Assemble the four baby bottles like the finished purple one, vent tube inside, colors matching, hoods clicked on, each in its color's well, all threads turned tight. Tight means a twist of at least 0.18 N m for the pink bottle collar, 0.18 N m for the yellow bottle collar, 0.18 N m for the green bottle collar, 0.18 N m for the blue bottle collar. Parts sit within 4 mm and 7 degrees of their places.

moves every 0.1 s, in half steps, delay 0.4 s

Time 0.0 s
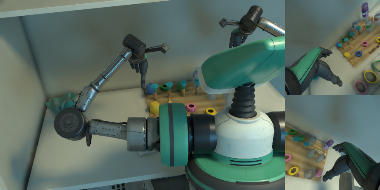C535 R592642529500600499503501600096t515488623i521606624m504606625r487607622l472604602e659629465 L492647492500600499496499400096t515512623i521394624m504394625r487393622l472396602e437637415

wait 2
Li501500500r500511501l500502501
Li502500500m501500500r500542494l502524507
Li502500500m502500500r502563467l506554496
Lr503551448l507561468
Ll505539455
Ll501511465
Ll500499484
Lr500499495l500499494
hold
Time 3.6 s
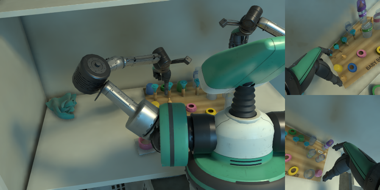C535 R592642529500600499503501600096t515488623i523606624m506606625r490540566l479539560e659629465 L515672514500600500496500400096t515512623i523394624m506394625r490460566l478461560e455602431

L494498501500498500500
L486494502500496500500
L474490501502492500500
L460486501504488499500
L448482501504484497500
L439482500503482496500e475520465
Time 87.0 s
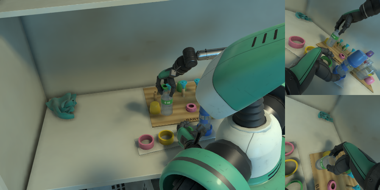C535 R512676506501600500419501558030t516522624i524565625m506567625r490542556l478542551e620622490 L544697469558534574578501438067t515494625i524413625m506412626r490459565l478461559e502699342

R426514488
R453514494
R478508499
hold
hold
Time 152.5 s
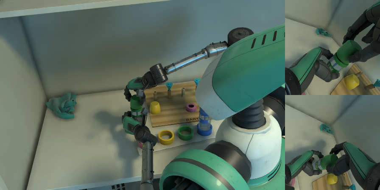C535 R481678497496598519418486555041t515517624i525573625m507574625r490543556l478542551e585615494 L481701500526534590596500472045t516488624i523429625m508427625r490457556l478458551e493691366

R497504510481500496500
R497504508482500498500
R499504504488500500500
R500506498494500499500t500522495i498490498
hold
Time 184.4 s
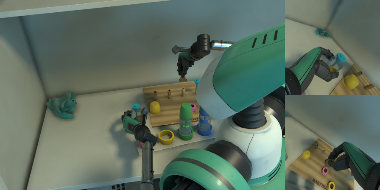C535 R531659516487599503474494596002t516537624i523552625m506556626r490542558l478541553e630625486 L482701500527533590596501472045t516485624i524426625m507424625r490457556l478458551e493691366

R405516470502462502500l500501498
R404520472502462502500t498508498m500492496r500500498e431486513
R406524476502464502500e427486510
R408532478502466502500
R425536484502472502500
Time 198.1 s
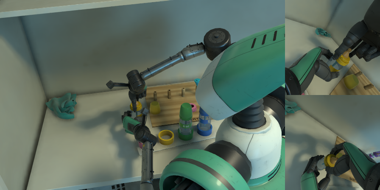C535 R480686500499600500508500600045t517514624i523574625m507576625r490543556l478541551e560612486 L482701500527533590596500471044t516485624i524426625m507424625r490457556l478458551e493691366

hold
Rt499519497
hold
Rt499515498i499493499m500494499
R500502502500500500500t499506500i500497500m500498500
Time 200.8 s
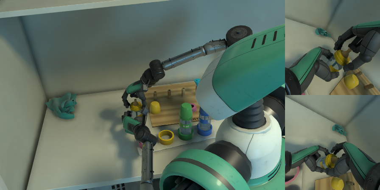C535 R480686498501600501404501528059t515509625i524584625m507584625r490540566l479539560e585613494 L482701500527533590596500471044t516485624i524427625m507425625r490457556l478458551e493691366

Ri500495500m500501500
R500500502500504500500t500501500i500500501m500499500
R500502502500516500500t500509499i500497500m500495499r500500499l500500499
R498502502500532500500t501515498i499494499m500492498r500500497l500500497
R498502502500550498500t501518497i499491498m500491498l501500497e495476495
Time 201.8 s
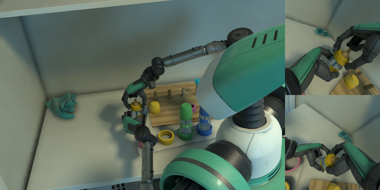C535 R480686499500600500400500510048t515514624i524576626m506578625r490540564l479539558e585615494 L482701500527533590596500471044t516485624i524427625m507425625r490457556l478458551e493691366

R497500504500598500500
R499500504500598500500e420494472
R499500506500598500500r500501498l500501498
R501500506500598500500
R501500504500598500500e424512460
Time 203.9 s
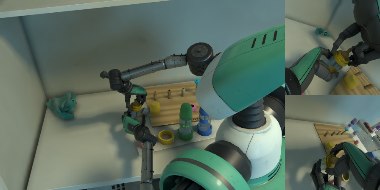C535 R480687500500600501570500572051t515511624i524576626m507578625r490543556l478541551e545620477 L482701500527533590596500471044t516485624i525427625m507425625r490457556l478458551e493691366

R498500500500416500500t500501500r500499507l501498505
R496500499500408500500t500502500r500499505
R496500499500404500500i499500500r500499504e577482536
R498502498500404500500r500500502l500500502
R499502496500404500500r500500502e581496530
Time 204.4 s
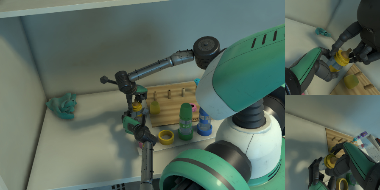C535 R480687500500600501534499594060t515508624i524583626m507584625r490541559l479539554e552616482 L482701500527533590596500471044t516485624i525427625m507425625r490457556l478458551e493691366

R500502498498404500500l500500502
R500500498498404498500e569504519
R502502500500406500500
R500500500500412500500
R500502502498420500500
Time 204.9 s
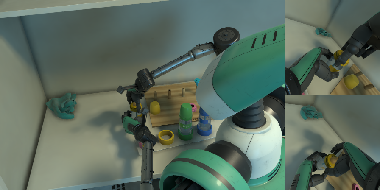C535 R480687499500600501449500586059t515509624i523584626m507584625r490540565l478539558e571613491 L482701500527533590596500471044t516485624i525427625m507425625r490457556l478458551e492691366

R500500502498430500500t500505500i500496500m500495500
R500502502500438500500i500495500
R500502502500452500500t500505500m500495500
R498502502498474502500t500504500i500495500m500495500
R498500502t500499500i500495500m500495500
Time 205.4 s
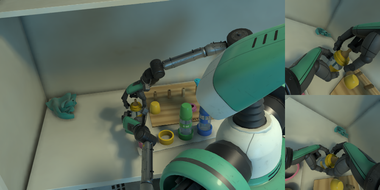C535 R480687498500600500402500522059t515510624i523583626m507584625r490540566l478539559e585616494 L482701500527533590596500471044t516485624i525427625m507425625r490457556l478458551e493691366

R498500502500500500500i500495500m500499500 Lt499456485
R498500502500506498500i500494500
R498502502500516498500t500506500i500498500m500497499e502484498
R500502502500532500500t500513499i500496499m500493498r500500498l501500499
R500502502500554500500t501519497i499493498m500491498r500500497l501500497
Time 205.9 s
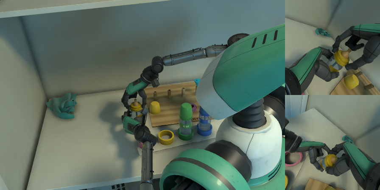C535 R480687498499600500400499494049t516513625i523576626m507577626r490540566l478539559e586621495 L482701500527533590596500471044t516485624i525427625m507425625r490457556l478458551e493691366

R498502502500570500500i499492498m499491498
R497502504500582500500t501518497i499490498m499489497r500500497l501500497
R497500504500588500500r500500497l501501498
R497500504500592500500l500501498
R497500504500596502500r500500497l500500498
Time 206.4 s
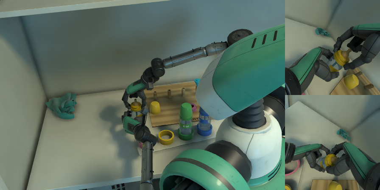C535 R480687499500600500403500524045t515515624i524575625m507577625r490540564l479539557e586617495 L482701500527533590596500471044t516485624i525427625m507425625r490457556l478458551e493691366

R499500506500598502500l500500498e426492477
R499500506500598500500
R499500506500598500500r500501498l500501498
R501500504500596500500e423510464
R503500504500596500500
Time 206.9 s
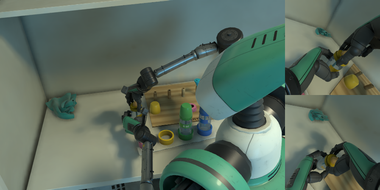C535 R480687499500600500452500588045t516515624i524574625m506577625r490540560l479540554e575613492 L482701500527533590596500471044t516485624i525427625m507425625r490457556l478458551e493691366

R503500504500594500500m500490498r499501499l500501499
R503500504500578500500
R502500502500558498500
R502500502500532498500r500502499
hold
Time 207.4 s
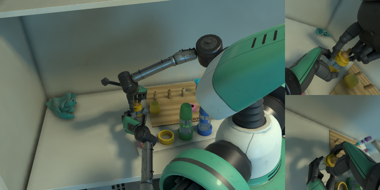C535 R480687500499600500539500592045t516515624i524574625m506576625r491541557l479541551e554615483 L482701500527533590596500471044t516485624i525427625m507425625r490457556l478458551e493691366

hold
R500500502500502500500t501514498i499493499m500493498
R500500502500504500500t500505500i499498500m500497500
Rt500499500i500501500m500501500r500499500
R500500500500498500500t500499500i500502500m500502500
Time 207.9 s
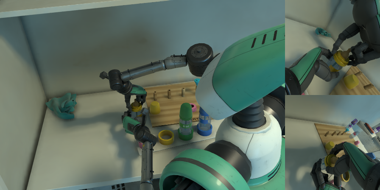C535 R480687500500600500569500573045t516515624i524574625m506576625r490543556l478541551e545621478 L482701500527533590596500471044t516485624i525427625m507425625r490457556l478458551e493691366

R500500500500486500500t500499500i500502500m500502500e509484505
R498500500500470500500t500498500i500502500m500502500
R498500500500446500500t499495500i500507500m500506500r500500502l500499501
R496500501500428500500t499495500i500508500l500499503
R496500501500414500500t499498500r500499505l500498506
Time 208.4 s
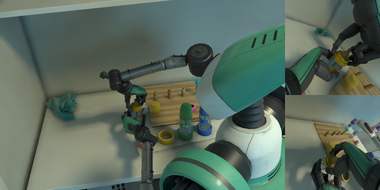C535 R480687500500600500569500573049t516512625i524575625m506578626r490542556l478541551e545621478 L482701500527533590596500471044t516485624i525427625m507425625r490457556l478458551e493691366

R498500498500406500500t499501500l501499505e569478537 Lt500456485
R498500498500402500500r500497504
R498500498500402500500t500502500r500498503l501500502e583488533
R500502498500404500500r500499503l500500502
R500502498500404500500e578502524
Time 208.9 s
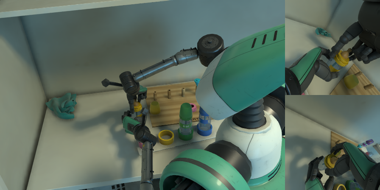C535 R480687500500600500515500599061t515508625i524584625m507584626r490541560l478540555e556615484 L482701500527533590596500471044t516485624i525427625m507425625r490457556l478458551e493691366

R500500498498402500500l500500502
R502500498498404500500r500501501
R500502500500412500500r500501501
R501502504500422500500r500501501
R501500504498428500500
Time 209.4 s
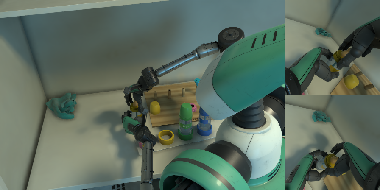C535 R480687499500600501431500573059t515510625i524584625m507584626r490539564l478539558e576613492 L482701500527533590596500471044t516485624i525427625m507425625r490457556l478458551e493691366

R500500502498428500500
R500502502500428500500i500499500m500499500e493556505
R500502502500432500500t500504500i500495500m500495500
R503502504500440500500
R500502500500458500500t500504500i500495500m500495500
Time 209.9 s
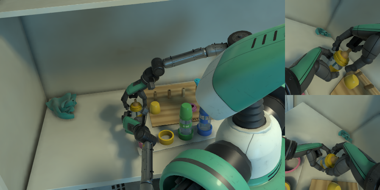C535 R480687498500600500400500506059t515510625i524584625m507584626r490540566l479539560e586618495 L482701500527533590596500471044t516485624i525427625m507425625r490457556l478458551e493691366

R500502500500480500500t500504500i500495500m500494500
Rt500499500i500495500m500499500
Ri500495500
R498502502500508500500t500505500i499498500m500496499
R498502502500522500500t500514498i499494499m500492498r500500498l500500498
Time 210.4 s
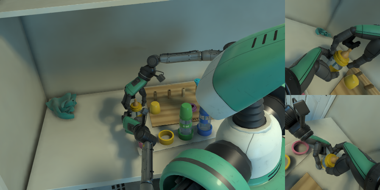C535 R480687498500600500410499457051t515513625i524578625m506579626r490540566l479539560e583629495 L482701500527533590596500471044t516485624i525427625m507425625r490457556l478458551e493691366

R498502502500542500500t501522496i499491498m500489497r500500497
R498500502500564500500t502522496i499489498m499489497l501500497
R496500503500578500500t502523496i498488498m499487497r500500497
R496500503500580500500t502522496r500500497l501501498
R497500504500580500500l501500498
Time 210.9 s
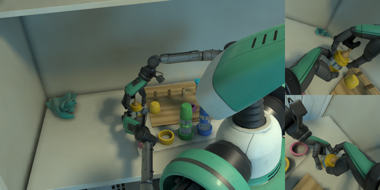C535 R480687498500600500406500466047t515514625i524575625m507577625r490541565l478539559e583628495 L482701500527533590596500471044t516485624i525427625m507425625r490457556l478458551e493691366

R497500504500584500500r500500497l500500498
R497500504500590502500
R497498504500596502500t501522496r500501497l500500498
R499498506500600500500
R499498506500602500500l500501498e423494480
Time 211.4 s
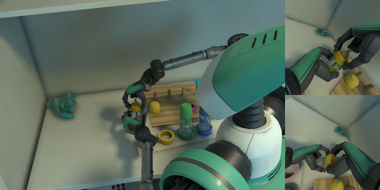C535 R480687499500600500406500534046t516515624i524575625m506577625r491540561l479540555e587621495 L482701500527533590596500471044t516485624i525427625m507425625r490457556l478458551e493691366

R499498504500602500500r499501498
R501498504500602500500
R503498506500600500500e419510464
R503498504500586500500t506523496i499490498r500502499l500501499
R504500501500568500500
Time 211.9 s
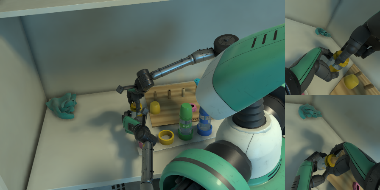C535 R480687500500600500468500595045t515515624i524574625m506576626r491541557l479540552e573620492 L482701500527533590596500471044t516485624i525427625m507425625r490457556l478458551e493691366

R504500501500542498500t512523496m499486496 Lt503455485i496524492
Rt514523496i498493498
Rt516523496
hold
Rt515520497i498494499m498487497
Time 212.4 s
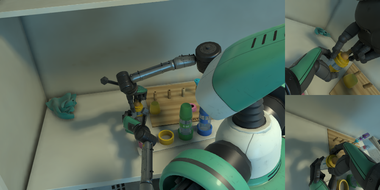C535 R480687500499600500541500591043t506516624i525571625m507578626r490543555l478542551e554623484 L482700501528533590595500470044t514485624i526428625m508424625r490457556l478458551e492691366

Rt506508500i499497500m499495499 Lt505455485
Rt499500500i500501500m500501500
R502498502t499499500m500501500
Rt499500500i500501500m500502500
R500500502t499500500i500501500m500503500
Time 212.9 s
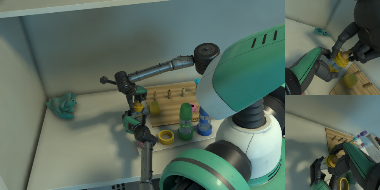C535 R480687500500600500543500590044t508515624i525571625m508577626r490543555l478542551e552624483 L482701501529533590595500470044t514485624i526428625m508424625r490457556l478458551e492691366

Rt500498500i499504500m500505500
Rt504496500i499511500m499505500r500499502l500499501
R500496500t506498500i499507500m499502500r500498506l501498506
R500474500t506496500i499508500m499504499r500498504l500499504
R500452502t504499500r500498506l500499503
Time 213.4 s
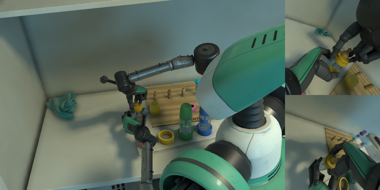C535 R480687500500600500544500590051t507511624i526574625m508580626r490543555l478542551e552623483 L482701500527533590596500471044t516485624i525428625m507425625r490457556l478458551e492691366

R502450502r500499505l500500502e508470501
R512462500500496500500
R534484501500486500500
R558506508500478500500r500500502l500500502
R573524521500470500500r500500501
